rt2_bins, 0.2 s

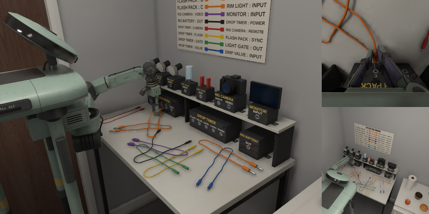R 713 224 55, 11 0 -99, 0 100 0, 12. Base. Camera -27 -970 630, 50 78 -37, 83 -56 -6

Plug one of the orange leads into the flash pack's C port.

0 131 129 128 128 128 128 255 128 128 128
